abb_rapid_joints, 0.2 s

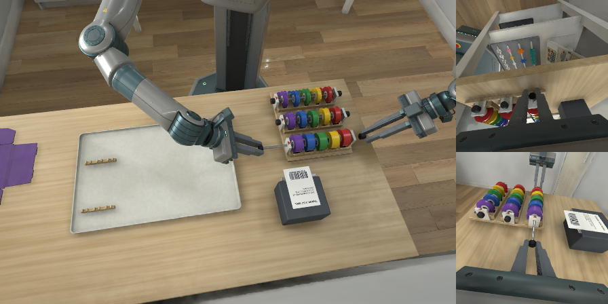R joints 75 5 -87 72 -62 57 -62, 567 234 45, -32 69 -65, 91 42 0, 18. L joints 82 100 -101 98 -46 61 93, 415 558 40, 28 -61 -74, 91 42 0, 19. Torso joints 652. Base. Camera 948 240 786, -42 -11 -90, -29 96 2
T_ROB_R: MoveAbsJ [75.0,4.9,-86.5,71.8,-62.4,57.3,-62.1], vmax, fine, tool0;
T_ROB_R: g_MoveTo 18.3;
T_ROB_L: MoveAbsJ [81.6,100.4,-101.2,97.9,-45.9,60.6,92.6], vmax, fine, tool0;
T_ROB_L: g_MoveTo 18.7;
Set_torso [652.3];
Set_base [0.0,0.0,0.0];

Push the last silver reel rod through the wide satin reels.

T_ROB_R: MoveAbsJ [75.1,3.2,-86.9,71.6,-63.1,56.2,-60.7], vmax, fine, tool0;
T_ROB_R: g_MoveTo 0.3;
T_ROB_L: MoveAbsJ [81.6,100.4,-101.2,98.0,-45.9,60.6,92.7], vmax, fine, tool0;
T_ROB_L: g_MoveTo 0.0;
Set_base [-0.1,-0.1,0.0];
